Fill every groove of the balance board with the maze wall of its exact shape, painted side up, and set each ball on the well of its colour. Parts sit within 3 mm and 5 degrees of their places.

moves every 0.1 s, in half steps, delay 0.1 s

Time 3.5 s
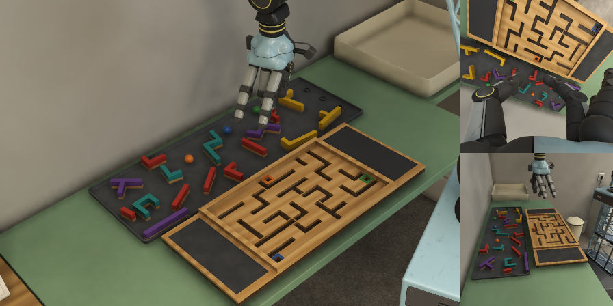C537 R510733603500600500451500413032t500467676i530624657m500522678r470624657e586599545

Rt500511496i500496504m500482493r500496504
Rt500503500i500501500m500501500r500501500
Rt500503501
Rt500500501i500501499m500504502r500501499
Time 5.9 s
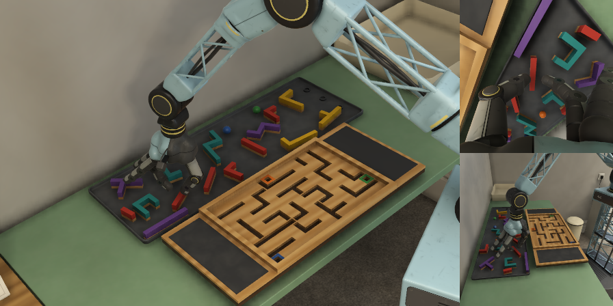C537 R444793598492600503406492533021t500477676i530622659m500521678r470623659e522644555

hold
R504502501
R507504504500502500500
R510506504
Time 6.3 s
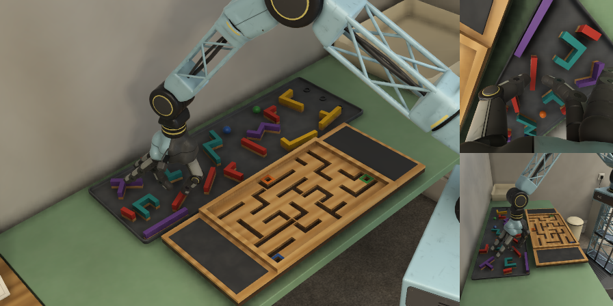C537 R444793598492600503406491533021t500477676i530622659m500521678r470623659e522644555

R509508503499502501500
R507512501
R504518501
R500522500
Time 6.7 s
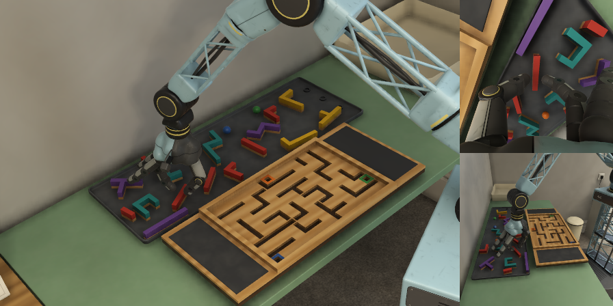C537 R446795599491600503406491534021t500477676i530622659m500521678r470623659e523644556

R499522499t500501500i500502498m500499500r500502498
R500516500t500504500m500496500
R500512500
Rt500504500m500496500
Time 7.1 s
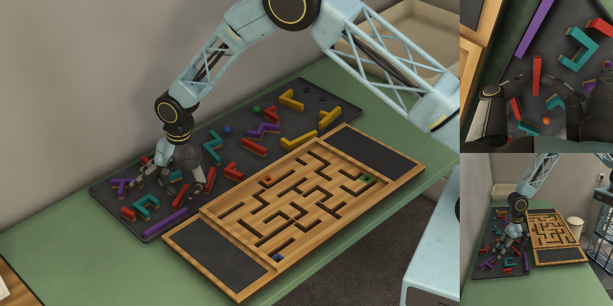C537 R446799599491600503406491534017t500478676i530622660m500519678r470622660e522647557

Rt500504500m500496500
Rt500504500m500496500
Rt500504500m500496500
Rt500501500m500497499
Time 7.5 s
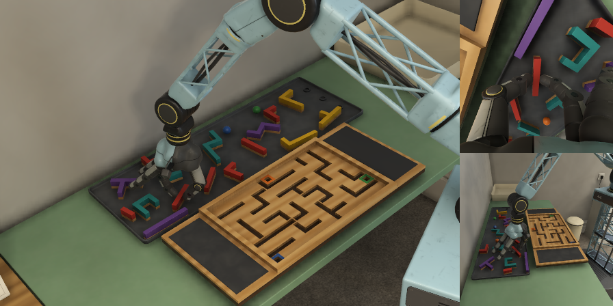C537 R446800599491600503406491534010t500482676i530621660m500516678r470622660e521647557

Rt500503498i500499500m500493497r500499501
R500498500i500495504r500495504
R500486500t500506498i500494505m500492497r500493506
R501470499i500496503r500493505
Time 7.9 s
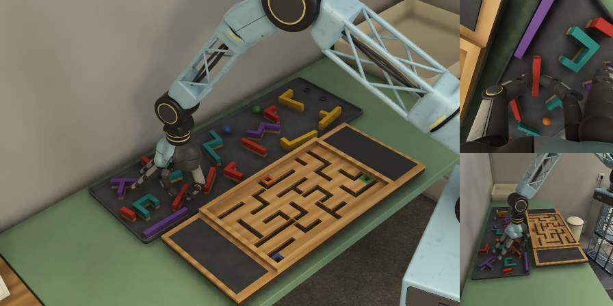C537 R446799599491600503406491534009t500482675i530615665m500514678r470618663e521647557

R507448496501504501500i500498501r500494505
R517432488501508501500i500498501r500495504
R536434477504516504500i500497502r500494504
R559452462506524506500i500494504r500498501
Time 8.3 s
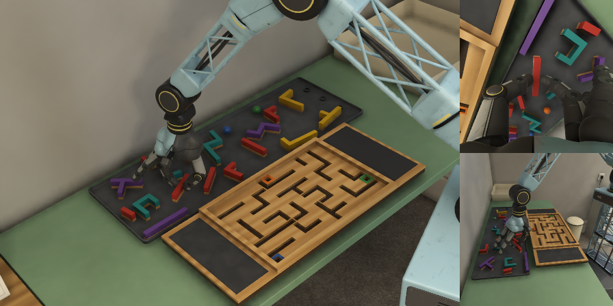C537 R448788597490599504408489538008t500483676i530611668m500515678r470612668e525640554

R583476447510534507500
R595492436513540510500
R601500434514542508500
R594500441513540507500e509456405
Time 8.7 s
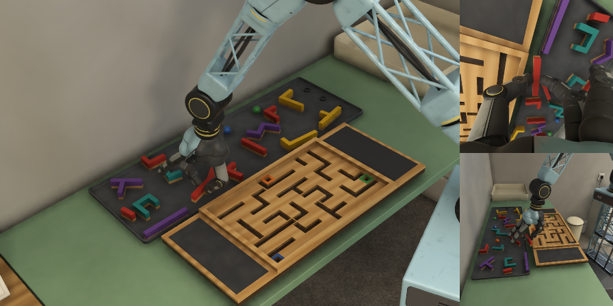C537 R465784586485598514421480558008t500483676i530606671m500515678r470605672e531624540

R573500451510532504500e502470421
R550502465509522503500e496484435
R527506481506512500500e488498458
R511510491e488506480
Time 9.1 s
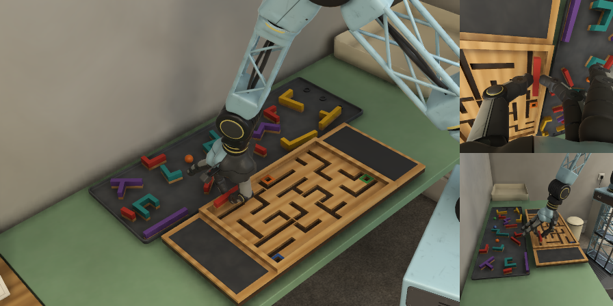C537 R479784577485596524436472571008t500483676i530606671m500515678r470605672e533617523

Re491506494
hold
hold
hold
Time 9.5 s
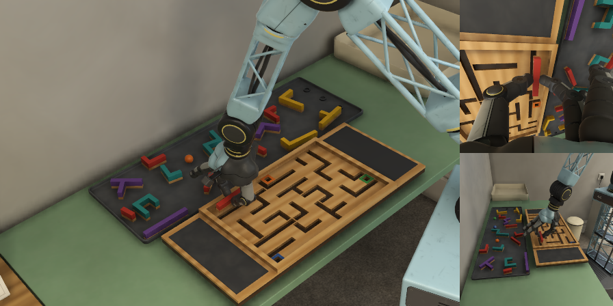C537 R480785577486596525436472572008t500483676i530606671m500515678r470605672e531618521

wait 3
R499512501500502500500
R497524500
R497526500
R501520501
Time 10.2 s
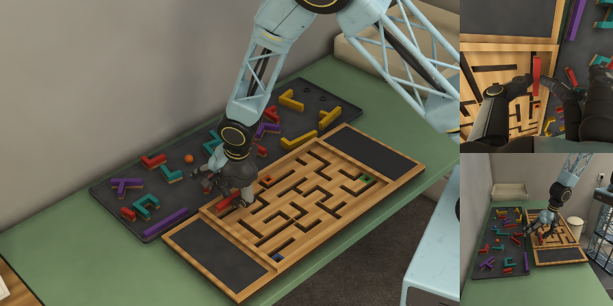C537 R479787577487596525437472572008t500483676i530606671m500515678r470605672e529620521

R503514503
R501514501
R496508496
R493504493
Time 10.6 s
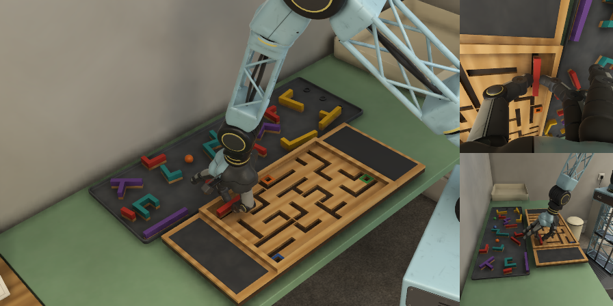C537 R479791577487596525437472572008t500483676i530606671m500515678r470605672e527622522

R496502493
R501504496499500499500
R500504500490500496500
R497504503484500493500
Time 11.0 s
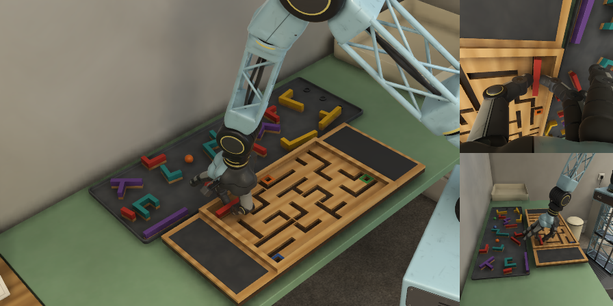C537 R479792576487596525437473572008t500483676i530606671m500515678r470605672e526623521

R496504510479500490500
R496504507476500490500t500504499i500499500m500494498r500505497
R496500507482500493500t500501500i500499500m500498500r500502499
R499500504489500497500t500499500i500501500m500501500r500499500
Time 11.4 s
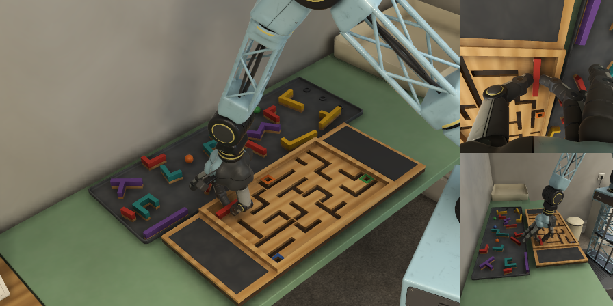C537 R478793577493599512435487575009t500483676i530605672m500515678r470605672e530624535

Rr500498501
R500500500497500500500m500501499
Rt500499500r500497502
Rt500497500i500502499m500503500r500498501
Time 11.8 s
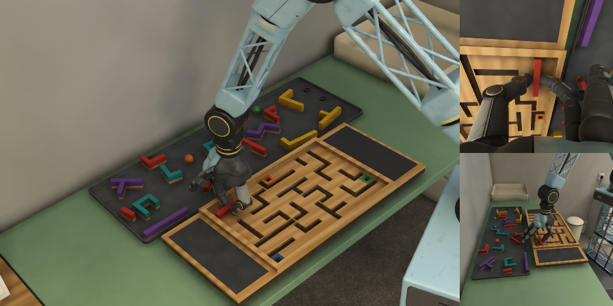C537 R478793577495600507435491576012t500481676i530607671m500517678r470604672e532624540

R500500500i500501499r500499501
Ri500503498r500507496
Ri500506496r500514490
Ri500515489r500513490
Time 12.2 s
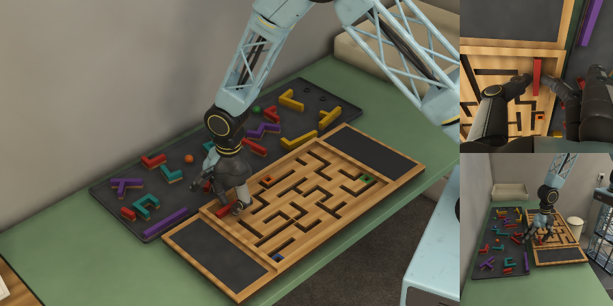C537 R478793577495600506435492576017t500479676i530606672m500519678r470605672e532624541

R500498500i500510492r500509494
R500488500r500515488
R496476501i500507494r500511491
R480472506i500507494r500507494
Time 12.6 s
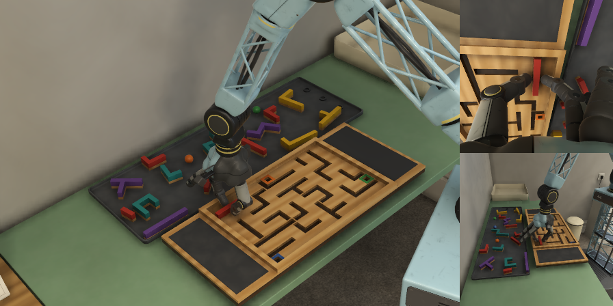C537 R478792577495600506435492576017t500479676i530617663m500519678r470617664e532624541

R459476513t500498500i500506495m500501500
R432486521500498500500m500502500r500501498
R408494528
R392500534500498500500r500502498
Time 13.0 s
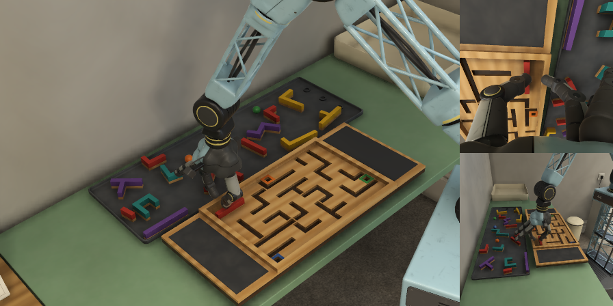C537 R470787580494600506435492575019t500477676i530625657m500520678r470623658e532624540

R380502537500496500500r500503497
R376502538r500503497
R379502538r500505496
R385504536503498503500
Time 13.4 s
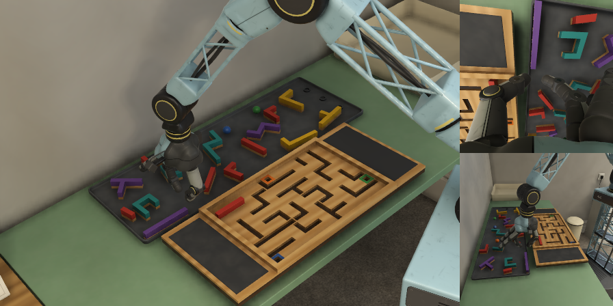C537 R446787587495600506433493574021t500477676i530625657m500521678r470620661e521637543

R394510534501496504500r500505496
R417520525
R442530519
R469528509
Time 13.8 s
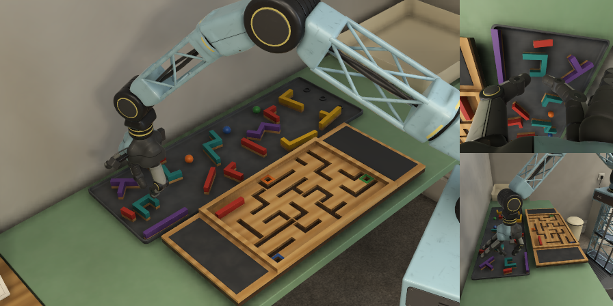C537 R425789594495600506432492573021t500477676i530625657m500521678r470624657e511652546

R487520504
hold
R500502500
hold
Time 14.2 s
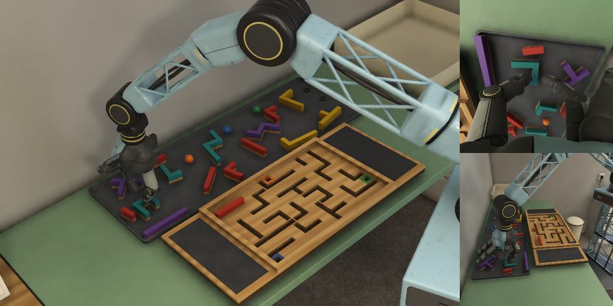C537 R421794595494600506432491573021t500477676i530625657m500521678r470625657e509658547

hold
hold
R500508500
R500518500
R500526500
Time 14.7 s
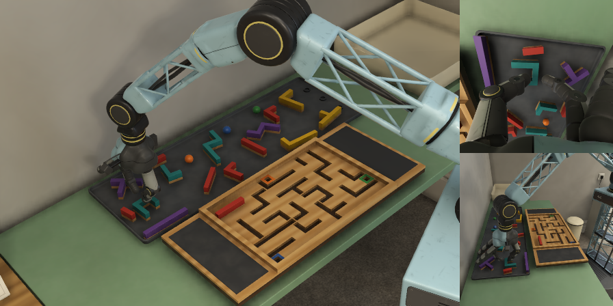C537 R421794595494600506432491573021t500477676i530625657m500521678r470625657e509658547

R500524500t500502500m500498500
R501520499t500506500m500495500
R501512499m500495500
R500504500t500505500m500495500
